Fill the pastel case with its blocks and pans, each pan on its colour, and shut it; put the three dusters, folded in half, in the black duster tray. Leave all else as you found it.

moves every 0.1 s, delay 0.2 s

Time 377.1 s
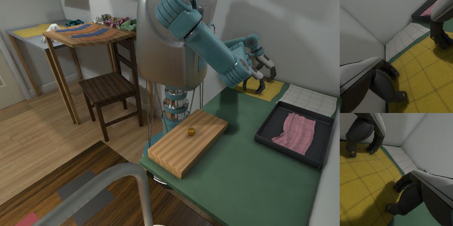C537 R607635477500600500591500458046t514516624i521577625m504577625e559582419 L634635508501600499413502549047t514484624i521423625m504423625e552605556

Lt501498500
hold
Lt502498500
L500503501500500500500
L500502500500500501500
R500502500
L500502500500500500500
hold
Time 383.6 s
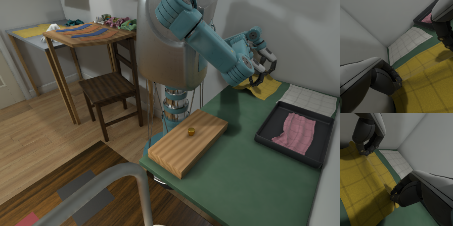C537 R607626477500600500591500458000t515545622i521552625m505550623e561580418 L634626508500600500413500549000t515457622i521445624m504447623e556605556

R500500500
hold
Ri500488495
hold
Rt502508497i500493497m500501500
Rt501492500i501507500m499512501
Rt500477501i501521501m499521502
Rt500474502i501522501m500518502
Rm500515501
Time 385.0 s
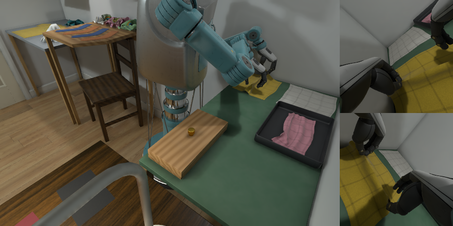C537 R607626477500600500591500458041t515519624i521575626m504575625e561580418 L634626508500600500413500549000t515457622i521445624m504447623e556605556

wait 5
R500501500
R500503501
R500505502
R500506503
R500507502
R500508502
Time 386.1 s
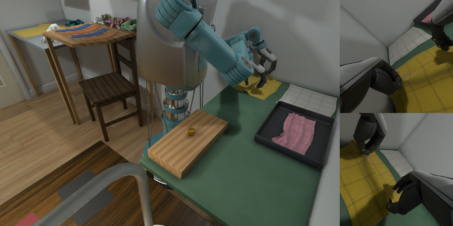C537 R607628478500600500591500458040t515520624i521574626m504575625e561581419 L634626508500600500413500549000t515457622i521445624m504447623e556605556

R500508501
R499508501
R499508500
R500508501
R500507500
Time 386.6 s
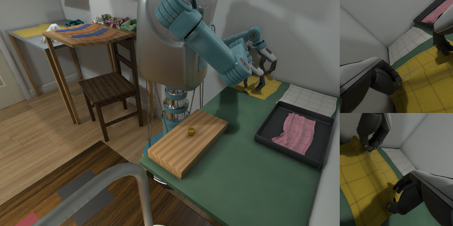C537 R607632479500600500591500458040t515520624i521574626m504575625e560582420 L634626508500600500413500549000t515457622i521445624m504447623e556605556

R500504500
R500502500
R500501500
hold
hold
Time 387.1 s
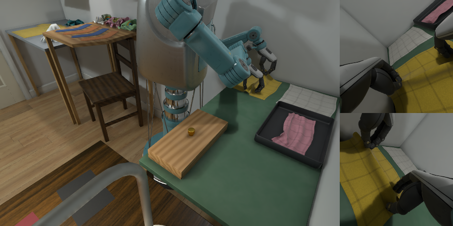C537 R607634479500600500591500458040t515520624i521574626m504575625e559583420 L634626508500600500413500549000t515457622i521445624m504447623e556605556

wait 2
Rt500503500i500495500m500496500
R500499500t500504500i500494500m500495500
Ri500493500m500495500
R501499500t500504501i500493500m500495500
Ri500493500m500495500
Rt500504500i500493500m500495500
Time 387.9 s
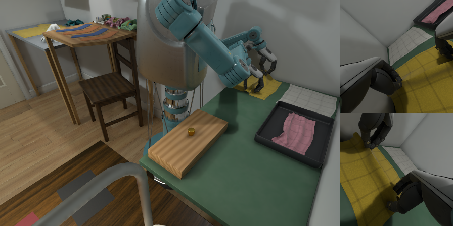C537 R607634479500600500591500458030t516524624i521567626m504569625e559583420 L634626508500600500413500549000t515457622i521445624m504447623e556605556

Rt499506500i500493500m500495500
Rt499506500i500493500m500495500
Rt500505500i500493500m500495500
Rt500506500i500493500m500494500
Rt500506500i500492499m500494500
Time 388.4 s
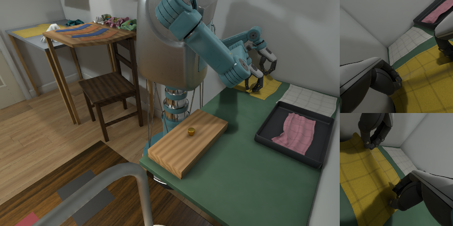C537 R607634479500600500591500458013t515531625i521556626m504561626e559583420 L634626508500600500413500549000t515457622i521445624m504447623e556605556

Rt500506500i500492498m500494500
Rt500506499m500494499
Rt500507499m500494499
Rt500504499m500494500
Rt500503499i500498499m500495500
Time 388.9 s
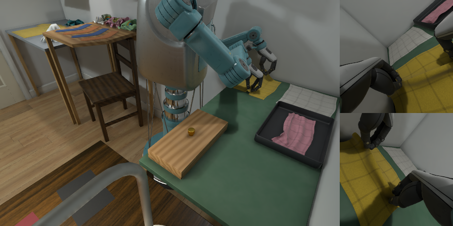C537 R607634479500600500591500458002t515535625i521550626m504553625e559583420 L634626508500600500413500549000t515457622i521445624m504447623e556605555

Rt500506498i500497499m500499499
Rt501514496i499493497m501498498
Rt501522493i499489495m501496497
Rt502526491i498486494m501494497
hold
hold
